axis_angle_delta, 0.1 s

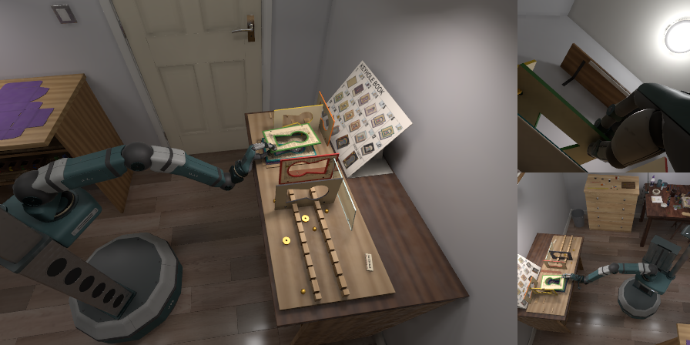R 568 -631 90, 58 -81 5, 1 7 100, 0, tips 15 39 124, 24 53 125, 6 54 125. Base. Camera -102 -868 811, 58 26 -77, 39 -92 -2

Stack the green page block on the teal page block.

position: 0.0 0.2 -0.2; rotation: 0.33 0.90 -0.27 0.1; thumb: 0.2 2.0 -0.8; index: -0.2 -1.0 -0.4; middle: 0.0 -0.9 -0.4
base: 0.0 0.0 0.0
